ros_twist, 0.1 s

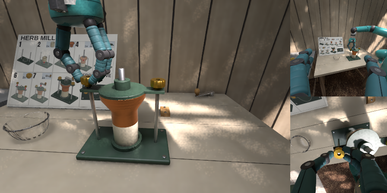R 468 -48 174, -1 1 -100, -63 -78 0, 21, tips 0 -20 146, 12 18 147, -12 19 147. L 247 440 376, 68 -72 -11, -73 -69 0, 126, tips 0 75 145, 12 -74 147, -12 -74 147. Base. Head -26 23. Camera 190 -41 233, 83 -41 -39, -44 -90 0

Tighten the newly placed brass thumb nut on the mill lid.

right_twist: {linear: {x: 0.007, y: -0.003, z: -0.003}, angular: {x: -0.05, y: 0.00, z: -1.92}}
right_gripper: {position: 0.005}
right_thumb: {thumb_x: 0.000, thumb_y: 0.079, thumb_z: -0.031}
right_index: {index_x: 0.000, index_y: -0.027, index_z: -0.022}
right_middle: {middle_x: 0.000, middle_y: -0.062, middle_z: -0.021}
left_twist: {linear: {x: 0.000, y: 0.000, z: 0.000}, angular: {x: 0.00, y: 0.00, z: 0.00}}
left_gripper: {position: 0.126}
left_thumb: {thumb_x: 0.000, thumb_y: 0.000, thumb_z: 0.000}
left_index: {index_x: 0.000, index_y: 0.000, index_z: 0.000}
left_middle: {middle_x: 0.000, middle_y: 0.000, middle_z: 0.000}
cmd_vel: {linear: {x: 0.000, y: 0.000}, angular: {z: 0.00}}
head: {pan: 0.00, tilt: 0.00}
